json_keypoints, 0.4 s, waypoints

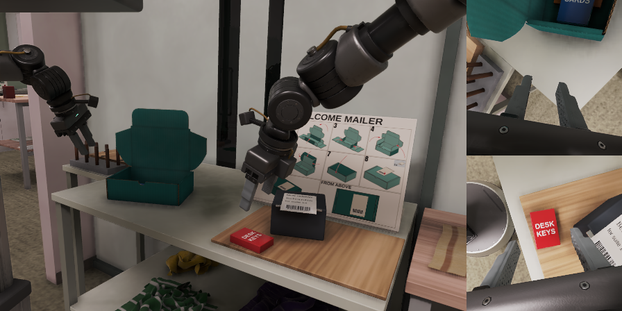R 262 -349 126, 32 25 -91, 87 -46 18, 69. L 525 190 143, 41 -18 -89, -91 2 -42, 34. Base. Camera -385 -404 350, 96 16 -22, 17 -99 3
{"right": {"points": [223.9, -380.0, 235.4, 223.5, -328.9, 118.1, 301.2, -370.0, 133.9]}, "left": {"points": [476.4, 211.4, 250.7, 501.0, 190.3, 132.1, 549.8, 189.4, 154.6]}, "base": [0.0, 0.0, 0.000]}

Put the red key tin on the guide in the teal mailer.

{"right": {"points": [206.6, -401.0, 234.5, 208.9, -349.2, 117.5, 285.2, -392.5, 133.9]}, "left": {"points": [476.9, 211.4, 250.4, 501.4, 190.4, 131.8, 550.3, 189.5, 154.2]}}
